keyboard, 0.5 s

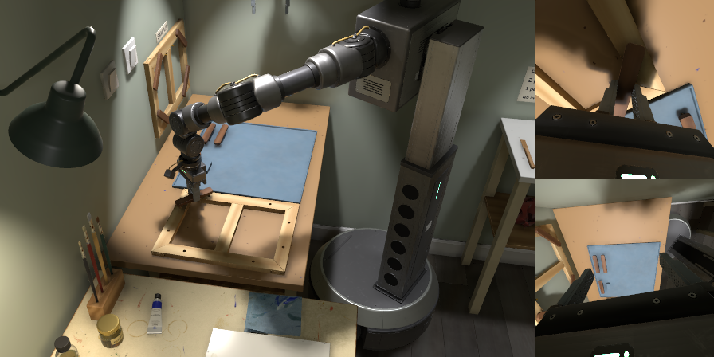R 14 711 1897, 0 100 0, 100 0 -2, 110. L -236 1114 1326, 0 100 0, -56 0 83, 25. Base. Camera 1163, 0 62 79, 100 -1 0

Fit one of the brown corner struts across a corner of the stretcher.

L> f4 w1 x25
